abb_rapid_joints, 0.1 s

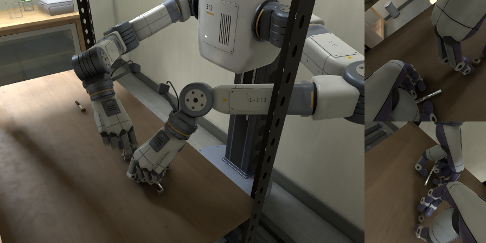R joints 75 -3 -70 57 -94 67 145, 582 170 814, 0 0 -100, 4 100 0, 22, tips 15 28 124, 26 66 125, 6 66 125, -10 42 57, -22 41 51. L joints 81 66 -89 110 58 -56 57, 569 281 799, -1 -11 -99, -100 -1 1, 13, tips 17 -26 107, 18 -65 108, 6 -44 66, -10 -42 58, -22 -42 52. Torso joints 551. Camera 787 706 1279, -48 -67 -56, -81 58 1
T_ROB_R: MoveAbsJ [74.6,-3.1,-69.6,57.4,-94.5,67.2,145.5], vmax, fine, tool0;
T_ROB_R: g_MoveTo 22.4;
T_ROB_R: Set_thumb [15.1,28.3,124.0];
T_ROB_R: Set_index [25.6,66.0,125.1];
T_ROB_R: Set_middle [6.4,65.5,124.8];
T_ROB_R: Set_ring [-10.0,42.4,57.0];
T_ROB_R: Set_little [-22.1,41.4,51.5];
T_ROB_L: MoveAbsJ [80.7,65.6,-89.2,110.1,58.1,-55.8,56.8], vmax, fine, tool0;
T_ROB_L: g_MoveTo 12.8;
T_ROB_L: Set_thumb [17.0,-26.4,106.9];
T_ROB_L: Set_index [17.7,-64.5,107.9];
T_ROB_L: Set_middle [6.5,-43.9,65.8];
T_ROB_L: Set_ring [-10.0,-41.6,58.4];
T_ROB_L: Set_little [-22.0,-41.6,52.2];
Set_torso [551.0];

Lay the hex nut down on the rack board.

T_ROB_R: MoveAbsJ [74.6,-3.3,-69.5,56.8,-94.5,67.2,145.0], vmax, fine, tool0;
T_ROB_R: g_MoveTo 90.0;
T_ROB_R: Set_thumb [15.7,-13.4,120.0];
T_ROB_R: Set_index [23.0,96.7,123.6];
T_ROB_R: Set_middle [6.5,92.4,124.9];
T_ROB_R: Set_ring [-10.0,40.3,61.2];
T_ROB_R: Set_little [-21.5,39.8,56.3];
T_ROB_L: MoveAbsJ [80.7,65.5,-89.2,109.8,58.2,-55.7,56.6], vmax, fine, tool0;
T_ROB_L: g_MoveTo 41.3;
T_ROB_L: Set_thumb [15.0,-7.0,121.3];
T_ROB_L: Set_index [14.7,-88.6,123.8];
T_ROB_L: Set_middle [6.5,-44.0,71.6];
T_ROB_L: Set_ring [-10.0,-39.7,62.8];
T_ROB_L: Set_little [-21.0,-39.1,56.7];
